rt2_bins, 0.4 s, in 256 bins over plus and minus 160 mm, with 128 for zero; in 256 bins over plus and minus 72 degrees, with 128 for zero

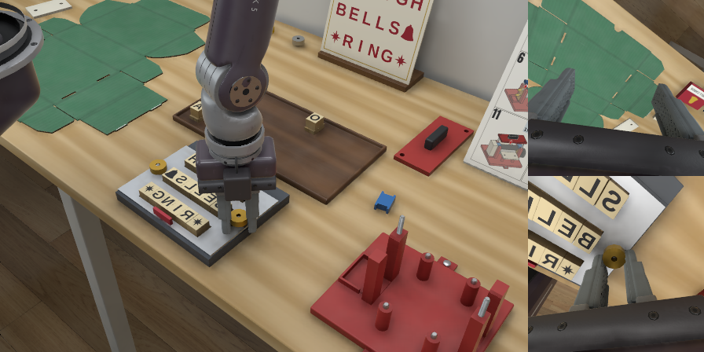R 233 -360 835, 0 0 -100, 37 -93 0, 23. L 459 198 1052, 0 0 -100, 0 100 0, 94. Base. Camera -277 -563 1396, 71 23 -66, 30 -95 -1

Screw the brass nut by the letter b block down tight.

0 131 124 128 128 128 189 151 128 128 128 128 128 128 0 128 128 128
